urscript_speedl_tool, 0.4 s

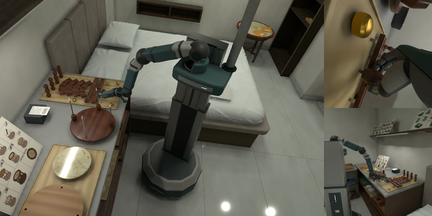R -320 1219 1332, -44 47 77, -87 0 -49, 29, tips 16 24 124, 24 70 125, 7 68 125. Base. Camera 2048, 8 71 70, 99 -11 0

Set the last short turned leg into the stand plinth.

speedl(in_tool([-0.119, -0.008, -0.156, -0.06, 0.00, -0.03]), a=5)
rq_move(217)
set_thumb([-0.001, 0.005, -0.001])
set_index([-0.001, -0.003, -0.001])
set_middle([-0.002, -0.004, -0.002])
set_base([0.000, 0.000, 0.000])
